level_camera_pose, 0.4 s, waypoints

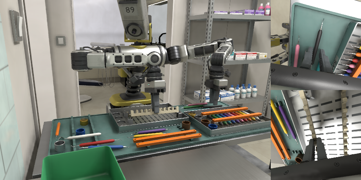R 85 313 824, 5 97 -25, -31 26 92, 7. L 388 333 995, 0 100 0, 30 0 -95, 18. Base. Camera 370, 0 27 96, 100 0 0
R521578456505597475469526592007 L597583499500600500530500405018 B500500500

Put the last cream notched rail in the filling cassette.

R522580457507597475468526591000 L597583499500600500530500404018
